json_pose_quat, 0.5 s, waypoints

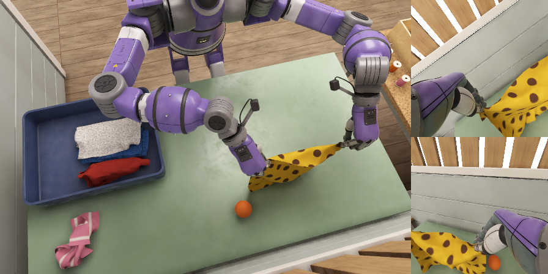R 597 40 293, 0 53 -85, 100 0 0, 0, tips 13 42 124, 20 49 125, 2 48 126, -13 47 121. L 598 293 283, 11 -3 -99, -99 7 -11, 0, tips 13 -46 124, 23 -51 126, 3 -49 127, -12 -47 121. Base. Camera 766 -184 1040, -36 10 -93, 25 97 1
{"right": {"position": [0.597, 0.040, 0.293], "rotation": [0.194, -0.681, -0.678, -0.196], "gripper": 0.000, "thumb": [0.013, 0.042, 0.124], "index": [0.020, 0.049, 0.125], "middle": [0.002, 0.048, 0.126], "ring": [-0.013, 0.047, 0.121]}, "left": {"position": [0.598, 0.293, 0.283], "rotation": [0.028, -0.679, 0.732, -0.049], "gripper": 0.000, "thumb": [0.013, -0.046, 0.124], "index": [0.023, -0.051, 0.126], "middle": [0.003, -0.049, 0.127], "ring": [-0.012, -0.047, 0.121]}, "base": [0.000, 0.000, 0.000]}

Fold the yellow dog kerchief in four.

{"right": {"position": [0.567, 0.026, 0.278], "rotation": [0.194, -0.681, -0.678, -0.195], "thumb": [0.018, 0.067, 0.113], "index": [0.019, 0.034, 0.119], "middle": [0.005, 0.039, 0.121]}, "left": {"position": [0.567, 0.280, 0.269], "rotation": [0.027, -0.677, 0.734, -0.049], "thumb": [0.018, -0.072, 0.111], "index": [0.019, -0.032, 0.117], "middle": [0.005, -0.038, 0.121]}}
